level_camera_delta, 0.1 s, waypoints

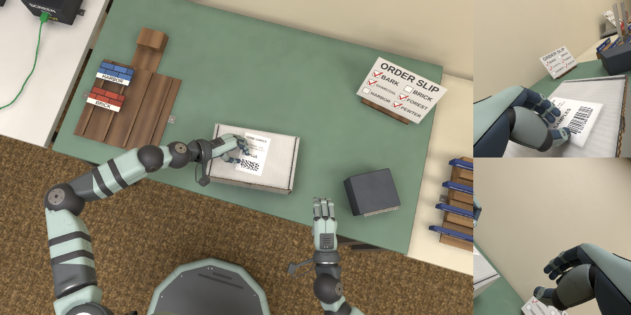R 194 1026 117, 0 58 82, -2 -82 58, 22, tips 13 22 104, 17 57 105, 4 57 105, -11 57 102. L 1 1100 268, 52 84 -18, -69 29 -67, 19, tips 14 -24 104, 17 -56 105, 3 -56 106, -11 -56 102. Base. Camera 1190, -1 97 23, 100 1 0

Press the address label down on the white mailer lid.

R500501501500500500511t500493500i500507500m500507500r500507500 L498486500499500501516t495512500i500493500m500493500r500493500 B500500500
